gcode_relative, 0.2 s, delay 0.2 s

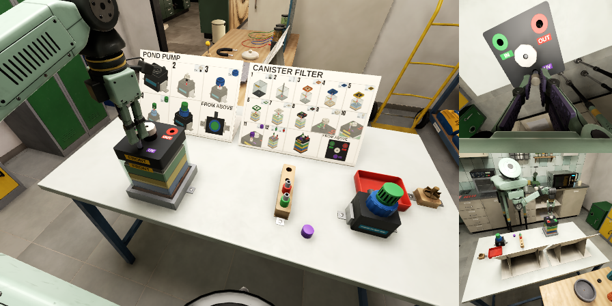R 636 222 250, 0 0 -100, -64 -77 0, 16. Base. Head 0 44. Camera 238 0 559, 73 0 -69, 0 -100 0

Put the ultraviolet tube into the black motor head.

G91 G1 X0.3 Y-0.1 Z-4.9 A0.0 B0.0 C0.0 S0.3
